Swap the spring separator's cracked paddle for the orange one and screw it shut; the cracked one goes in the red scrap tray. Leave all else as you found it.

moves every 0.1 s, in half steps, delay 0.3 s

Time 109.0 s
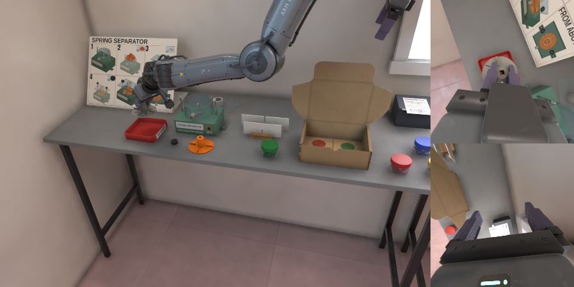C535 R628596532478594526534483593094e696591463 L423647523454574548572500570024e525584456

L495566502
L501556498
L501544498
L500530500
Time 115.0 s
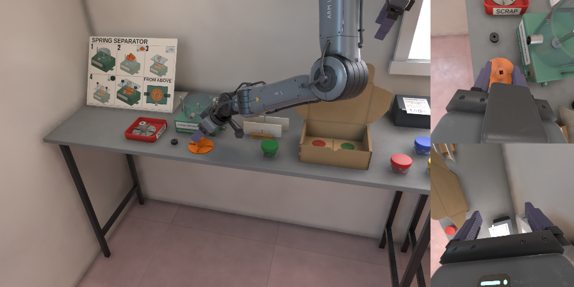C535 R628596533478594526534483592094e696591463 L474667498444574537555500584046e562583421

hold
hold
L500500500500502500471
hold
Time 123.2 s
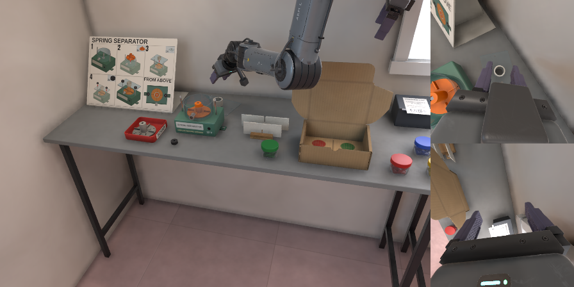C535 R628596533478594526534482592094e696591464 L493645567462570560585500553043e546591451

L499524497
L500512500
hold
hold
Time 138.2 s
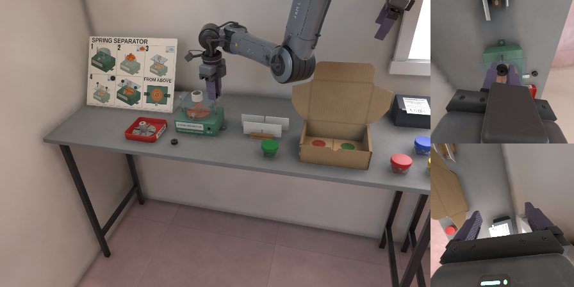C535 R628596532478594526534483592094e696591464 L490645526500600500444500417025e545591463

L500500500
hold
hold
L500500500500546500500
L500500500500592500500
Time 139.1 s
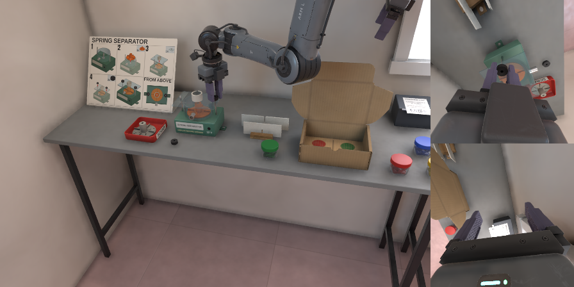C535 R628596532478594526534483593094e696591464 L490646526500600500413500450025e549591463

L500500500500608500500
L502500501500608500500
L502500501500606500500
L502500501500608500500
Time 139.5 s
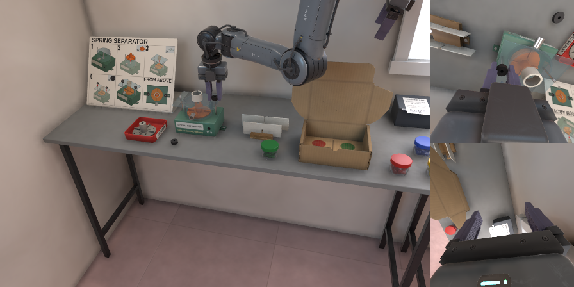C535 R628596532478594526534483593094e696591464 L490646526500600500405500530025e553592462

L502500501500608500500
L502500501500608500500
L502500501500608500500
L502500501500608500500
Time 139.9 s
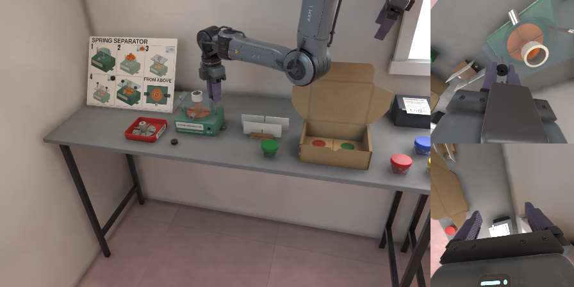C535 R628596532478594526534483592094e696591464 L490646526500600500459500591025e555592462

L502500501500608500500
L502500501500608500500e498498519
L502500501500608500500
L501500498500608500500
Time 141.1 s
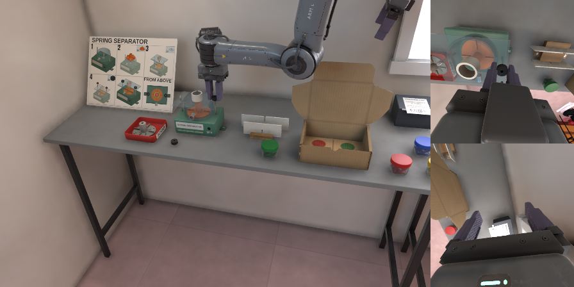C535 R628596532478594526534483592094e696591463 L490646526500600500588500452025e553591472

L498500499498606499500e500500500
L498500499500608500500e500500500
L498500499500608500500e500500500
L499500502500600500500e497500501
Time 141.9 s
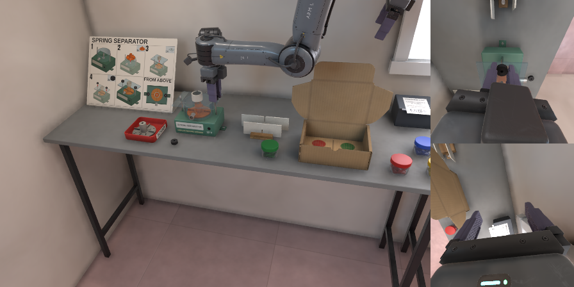C535 R628596532478594526534483593094e696591463 L491646526500600500451500413025e552590474

L499498502500500500510
L499498502500500500509
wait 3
L500500500
L501502498500476500500
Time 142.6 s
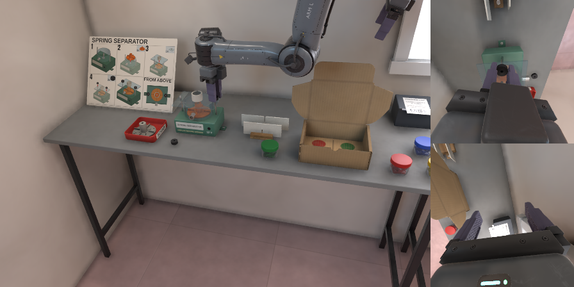C535 R628596532478594526534483593094e696591463 L491646526500600500447500415025e552590475

L501502498500430500500
L501500498500400500500
L500500500500392500500
L500500500500394500500
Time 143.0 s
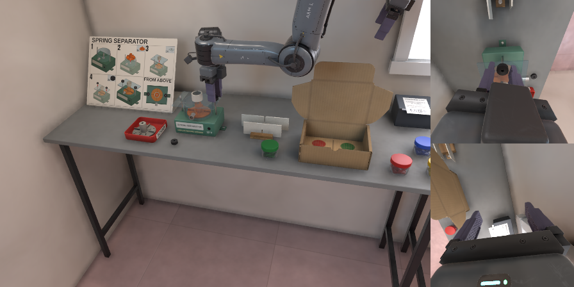C535 R628596533478594526534483592094e696591463 L490646526500600500453500411034e552590474

L500500500500394500500
L500500500500392500500
L500500500500392500500
L500500500500392500500
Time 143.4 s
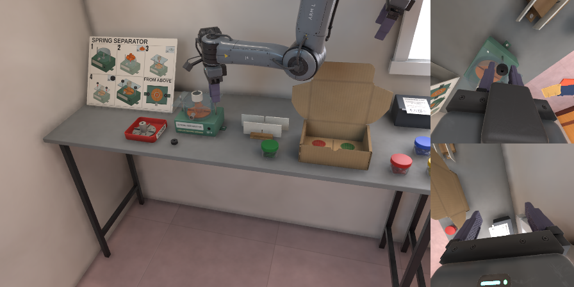C535 R628596532478594526534483593094e696591463 L490646526500600500531500405034e555591470

L500500500500392500500
L500500500499392502500
L500500500499392502500
L500500500500392500500
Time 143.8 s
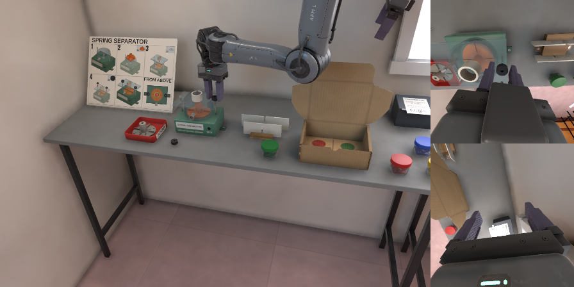C535 R628596532478594526534483593094e696591463 L490646526500600500591500459034e556591466

L500500500500394500500
L499500502500394500500
L498500499500392500500
L500500500500392500500
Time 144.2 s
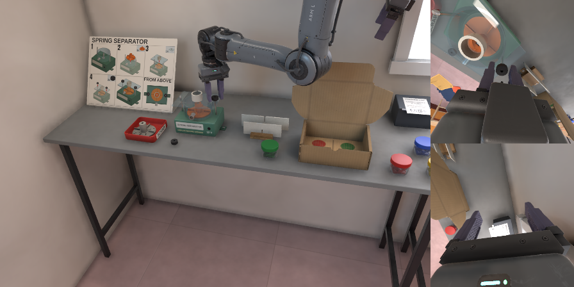C535 R628596532478594526534483593094e696591463 L490646526500600500592500540034e556592463

L500500500500392500500
L500500500500392500500
L500500500500392500500
L500500500500394500500
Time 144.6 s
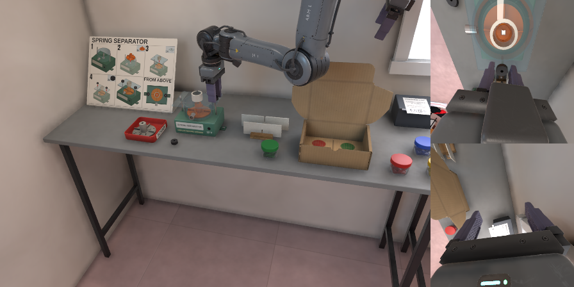C535 R628596532478594526534483593094e696591463 L490646526500600500532500595034e554592462

L498500499500392500500
L500500500500392500500
L500500500500394500500
L500498500500392500500
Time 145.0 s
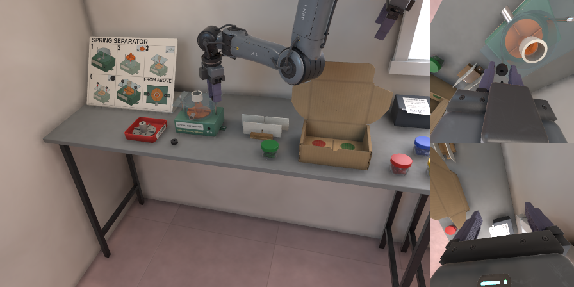C535 R628596532478594526534483592094e696591463 L490646526500600500452500588034e550591463

L500500500500392500500
L500500500499392502500
L500500500500394500500e490498502
L500500500500392500500e500500500
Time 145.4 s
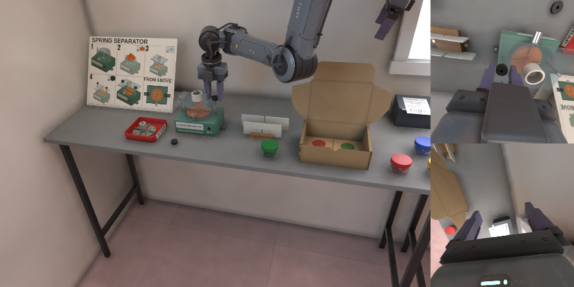C535 R628596532478594526534483592094e696591463 L490646526500600500403500523034e546590464

L503502499500392500500e501500498
L500500500500418500500
L499500502500460500500
hold
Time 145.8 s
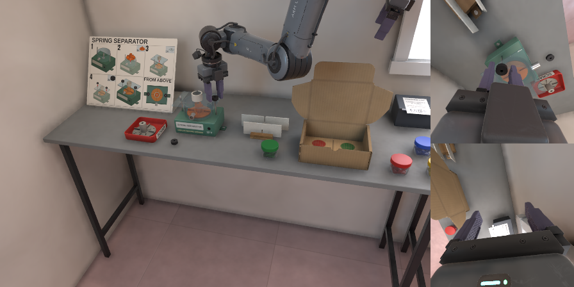C535 R628596533478594526534483593094e696591463 L490646526500600500412500453034e544590466

L500500500
hold
L499500497500502500485
hold
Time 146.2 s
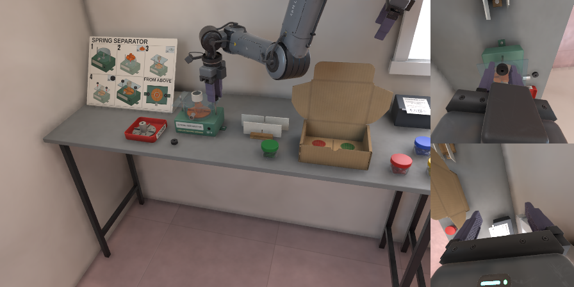C535 R628596532478594526534483593094e696591463 L490646526499600500445500417034e543590466

hold
hold
L500500500
hold
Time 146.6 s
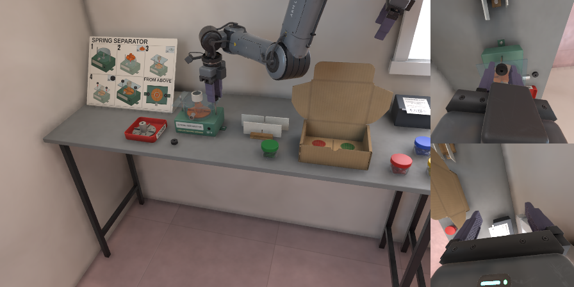C535 R628596532478594526534483593094e696591464 L490646526499600500444500417030e543590466

L500500500500524500500
L500500500500568500490
L500500500498598499500
L500500500498608499500
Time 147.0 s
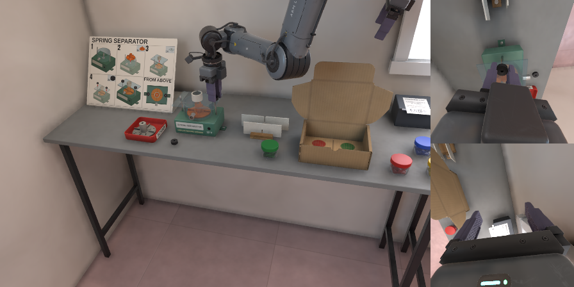C535 R628596532478594526534483593094e696591464 L490646526499600500444500417025e543590466

L500500500500608500500
L500500500500608500500
L500500500500608500500
L500500500500608500500
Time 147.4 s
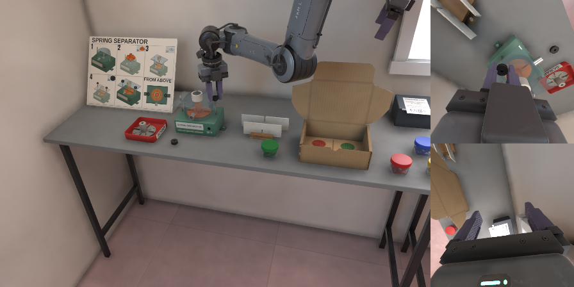C535 R628596532478594526534483593094e696591463 L490646526500600500402500479025e547591464

L500500500500608500500
L500500500500608500500
L500500500500608500500
L500500500500608500500
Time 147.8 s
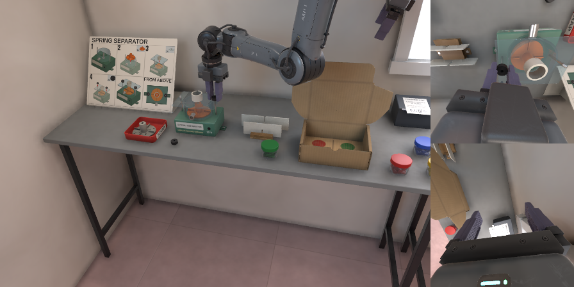C535 R628596532478594526534483593094e696591464 L490646526500600500419500558025e551591462

L500500500500606500500
L500500500500608500500
L500500500500608500500
L500500500500608500500
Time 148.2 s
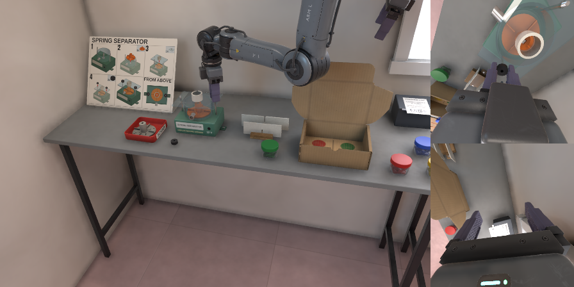C535 R628596532478594526534483593094e696591464 L490646526500600500488500599025e554592462

L500500500500608500500
L500500500499608502500
L499500502500608500500
L500500500500608500500e495498522
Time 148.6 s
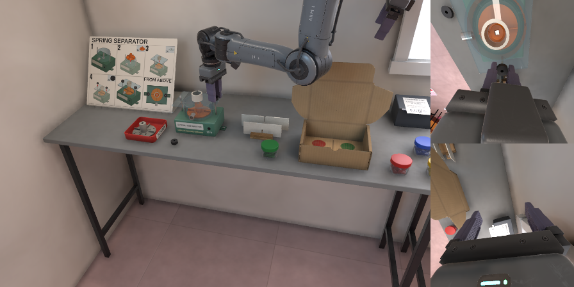C535 R628596532478594526534483593094e696591464 L490646526500600500566500575025e556592463

L500500500500608500500
L500500500500608500500
L499500502500608500500
L500500500500608500500
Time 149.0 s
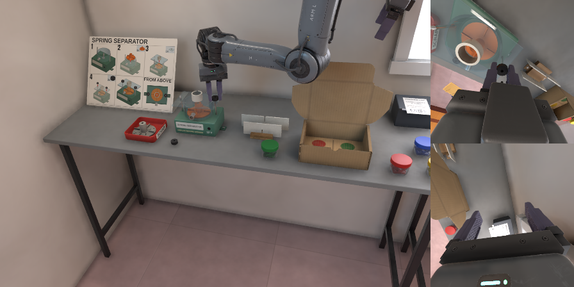C535 R628596532478594526534483592094e696591463 L490646526500600500600500502025e556591466

L500500500500608500500
L500500500500608500500
L500500500500606500500
L500500500500608500500e495498507
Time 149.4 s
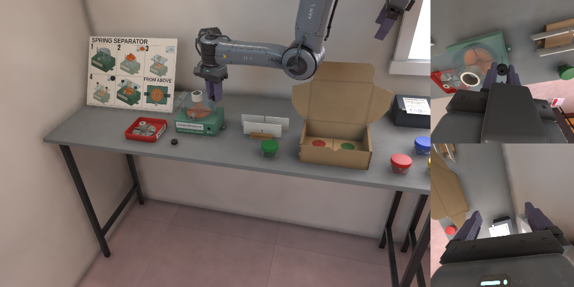C535 R628596532478594526534483593094e696591463 L490646526500600500569500427025e554591471

L500500500500608500500e500502496
L500500500500608500500e501500498
L500500500500584500500
L500500500500538500500
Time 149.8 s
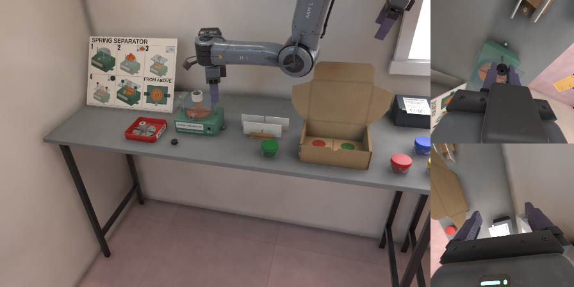C535 R628596532478594526534483592094e696591463 L490647526500600500493500400025e552590474

hold
L500500500500500500500
hold
L500500500500500500510
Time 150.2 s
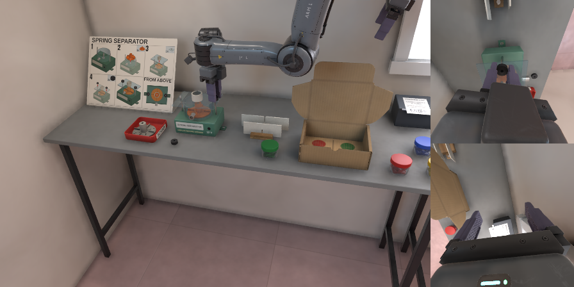C535 R628596532478594526534483593094e696590463 L490647526500600500447500415025e552590475

L500500500500500500509
hold
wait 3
L500500500500476500500
L500500500500432500500
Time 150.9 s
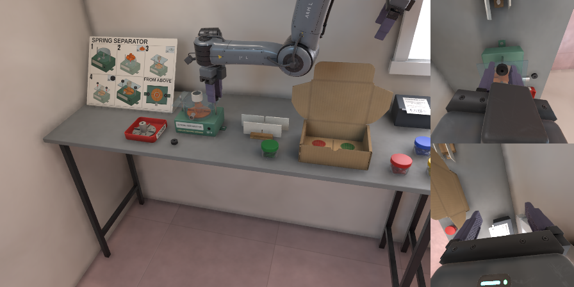C535 R628596532478594526534483593094e696590463 L490647526500600500447500415034e551590475

L500500500500400500500
L502500501500392500500
L500500500499392502500
L500500500499392502500
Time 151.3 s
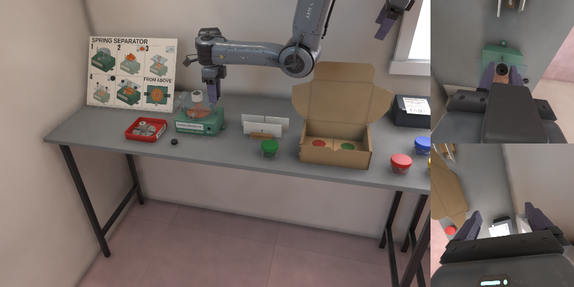C535 R628596532478594526534483593094e696590463 L490647526500600500479500402034e552590473

L500500500500392500500
L500500500502394501500
L500500500500392500500
L500500500500392500500
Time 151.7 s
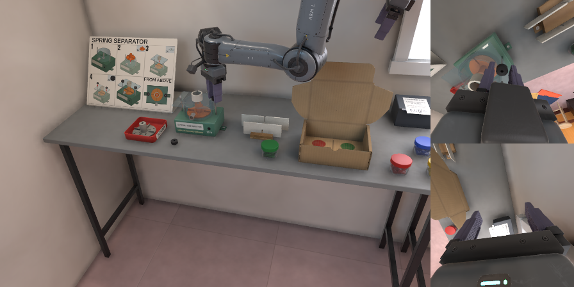C535 R628596532478594526534483593094e696590463 L490647526500600500559500419034e555591468

L500500500499392502500
L500500500500394500500
L500500500500394500500
L500500500500392500500
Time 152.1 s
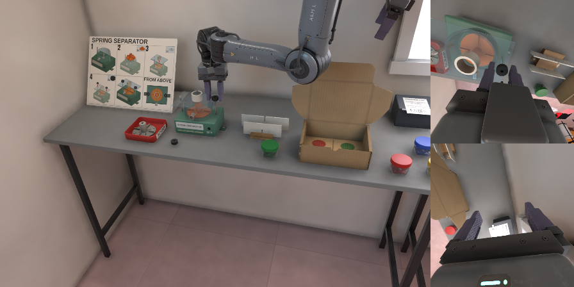C535 R628596533478594526534483592094e696590463 L490647526500600500599500489034e556591465

L498500499500392500500
L498498499500392500500
L500498500499392502500
L500500500499392502500
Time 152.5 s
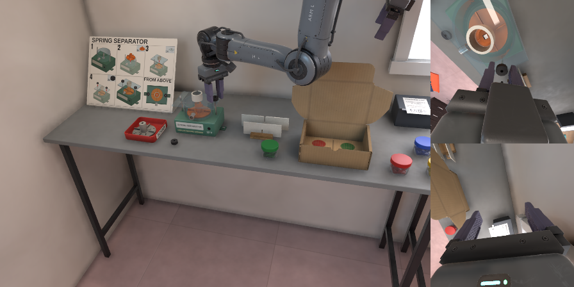C535 R628596532478594526534483593094e696590463 L490647526500600500575500566034e556592463

L500502500500392500500
L500500500500392500500
L500500500500392500500
L500500500500392500500
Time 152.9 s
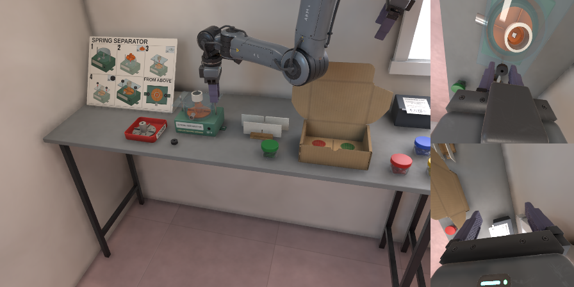C535 R628596532478594526534483593094e696590463 L490646526500600500502500600034e553591462

L500500500500392500500
L500500500500394500500
L499500502500394500500
L500500500500392500500
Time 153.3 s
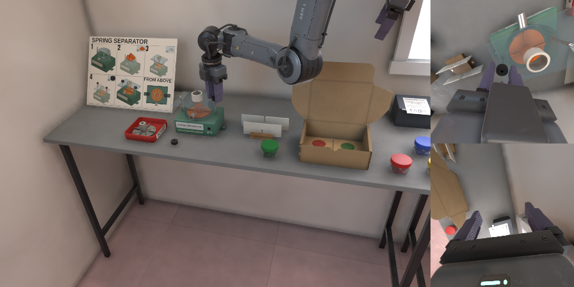C535 R628596532478594526534483592094e696590463 L490647526500600500427500568034e550591463

L500498500500392500500
L500500500500392500500e489498504
L499500502500392500500e501500498
L501502498500392500500e501500498
